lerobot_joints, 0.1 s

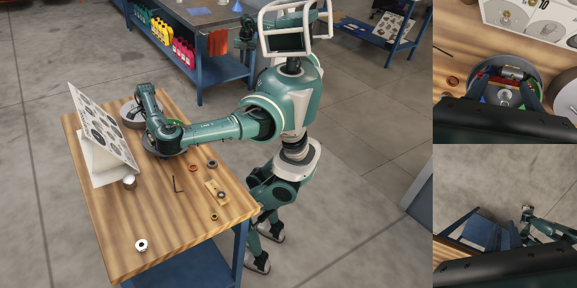R joints 104 75 -87 112 -80 104 -66, 385 -359 205, 0 0 -100, -97 -26 0, 16. L joints 91 54 -90 93 91 -91 100, 493 291 115, -1 -1 -100, 87 -49 0, 67. Torso joints 387. Base. Camera -245 1022 947, 37 -65 -67, -86 -51 1
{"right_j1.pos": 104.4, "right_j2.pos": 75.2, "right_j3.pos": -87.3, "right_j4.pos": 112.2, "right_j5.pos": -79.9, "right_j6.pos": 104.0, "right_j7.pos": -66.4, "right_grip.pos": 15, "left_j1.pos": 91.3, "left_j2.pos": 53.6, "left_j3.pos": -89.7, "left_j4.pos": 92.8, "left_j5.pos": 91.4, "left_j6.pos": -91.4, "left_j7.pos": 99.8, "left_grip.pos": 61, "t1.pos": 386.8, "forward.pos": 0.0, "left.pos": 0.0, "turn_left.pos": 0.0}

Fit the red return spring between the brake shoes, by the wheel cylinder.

{"right_j1.pos": 104.4, "right_j2.pos": 75.2, "right_j3.pos": -87.3, "right_j4.pos": 112.2, "right_j5.pos": -79.9, "right_j6.pos": 104.0, "right_j7.pos": -66.4, "right_grip.pos": 15, "left_j1.pos": 90.4, "left_j2.pos": 50.9, "left_j3.pos": -89.6, "left_j4.pos": 91.5, "left_j5.pos": 90.7, "left_j6.pos": -90.6, "left_j7.pos": 101.1, "left_grip.pos": 52, "t1.pos": 386.8, "forward.pos": 0.0, "left.pos": 0.1, "turn_left.pos": 0.0}
